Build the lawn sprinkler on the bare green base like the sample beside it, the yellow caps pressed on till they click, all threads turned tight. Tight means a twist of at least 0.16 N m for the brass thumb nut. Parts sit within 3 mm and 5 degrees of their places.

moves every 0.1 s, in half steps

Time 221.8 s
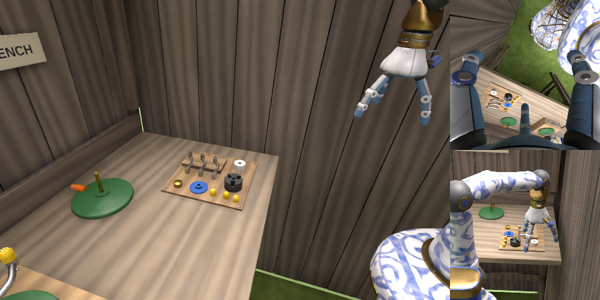C531 R601555393500600500474500403143t500418647i571541647m429541647e632487318

hold
R500494500
R500482500e500482500
R500466500e500464500
R500454500e500456500
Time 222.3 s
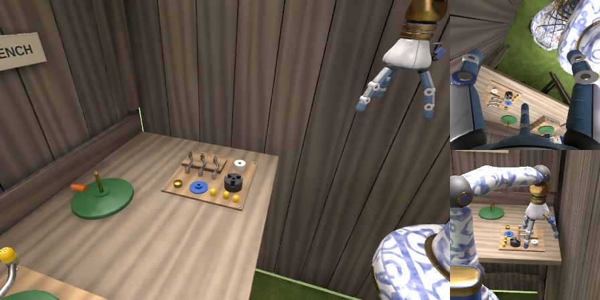C531 R601549393500600500474500403143t500418647i571541647m429541647e632483318

R500450500e500458500
R500454500e500458500
R500458500e500458500
R500458500e500458500
R500462500e500458500
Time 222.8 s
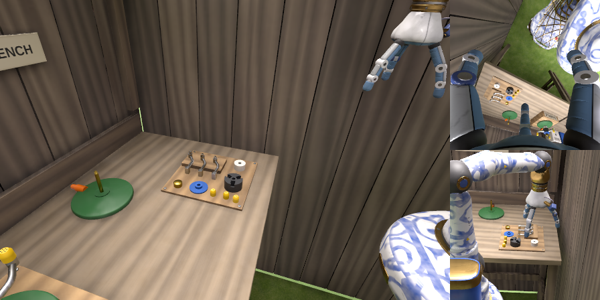C531 R601537393500600500474500403143t500418647i571541647m429541647e632471318

R500474500e499462502
hold
hold
hold
hold
hold
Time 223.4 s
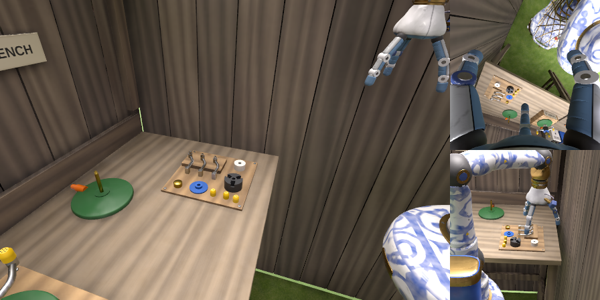C531 R601535393500600500474500403143t500418647i571541647m429541647e632467318

B501500500
B505501500
B511502500
B518504500
B524505499
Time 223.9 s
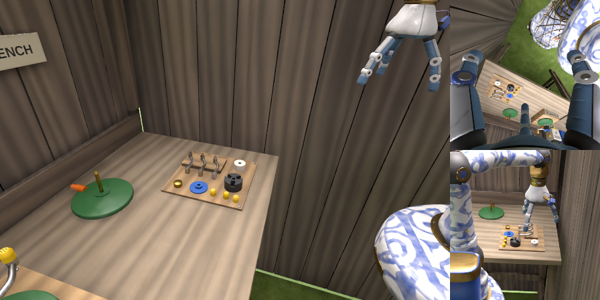C531 R595535393499600500474500403143t500418647i571541647m429541647e628467318

B530506499
B536507500
B541508500
B544509499
B546510499
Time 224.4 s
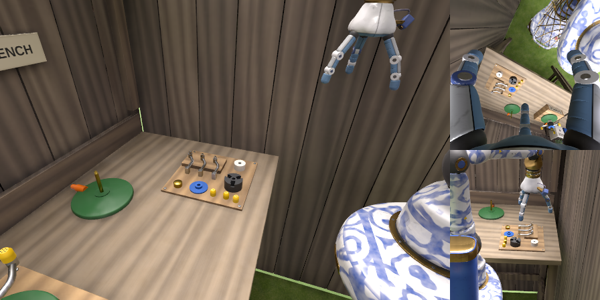C531 R574535395500600500474500403143t500418647i571541647m429541647e607467319

B548510499
B549510499
B548510499
B547510500
B544509500
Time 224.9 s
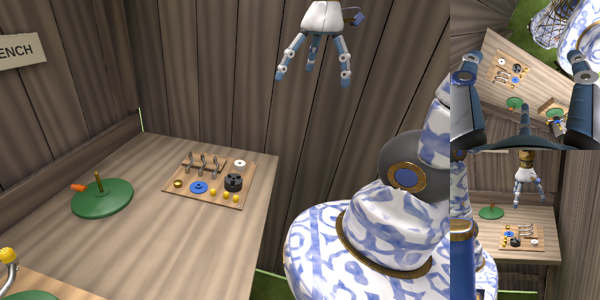C531 R547535396500600500474500404143t500418647i571541647m429541647e580467321

B541508499
B537507499
B532506499
B526505500
B519504500
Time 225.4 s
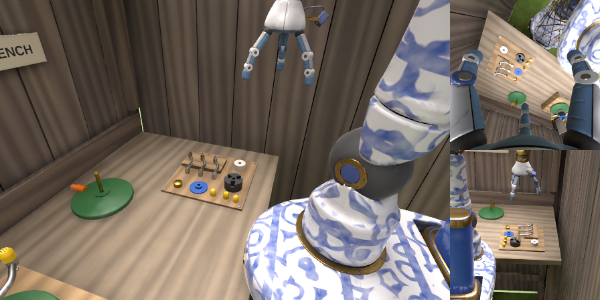C531 R529535398500600500473500404143t500418647i571541647m429541647e561467323

B512503500
B506501500
hold
hold
hold
